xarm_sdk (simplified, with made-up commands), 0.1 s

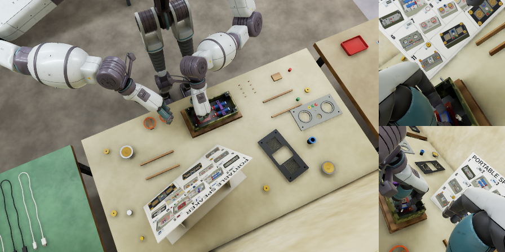R 440 -236 192, -1 0 -100, 82 57 0, 119, tips 21 -14 152, 30 130 154, 6 130 155. L 484 -58 48, -2 0 -100, -100 2 2, 7, tips 22 -39 152, 24 -76 154, 9 -56 79. Base. Camera 861 -262 1185, -29 12 -95, 41 91 -1
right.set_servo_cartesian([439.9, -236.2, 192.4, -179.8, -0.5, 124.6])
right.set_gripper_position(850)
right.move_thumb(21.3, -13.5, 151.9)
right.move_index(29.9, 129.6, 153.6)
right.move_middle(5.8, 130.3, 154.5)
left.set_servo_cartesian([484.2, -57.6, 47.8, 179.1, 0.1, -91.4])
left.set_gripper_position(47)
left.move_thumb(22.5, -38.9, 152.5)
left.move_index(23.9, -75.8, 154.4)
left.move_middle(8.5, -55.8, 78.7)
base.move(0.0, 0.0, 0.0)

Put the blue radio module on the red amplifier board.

right.set_servo_cartesian([439.8, -236.1, 192.4, -179.8, -0.5, 124.6])
right.move_thumb(21.3, -13.4, 152.0)
right.move_index(30.0, 129.5, 153.6)
right.move_middle(5.7, 130.2, 154.5)
left.set_servo_cartesian([484.4, -57.6, 45.1, 179.1, 0.1, -91.4])
left.set_gripper_position(0)
left.move_thumb(23.6, -49.4, 149.5)
left.move_index(25.1, -65.8, 151.7)
left.move_middle(8.5, -55.0, 79.3)
base.move(0.0, -0.1, 0.0)
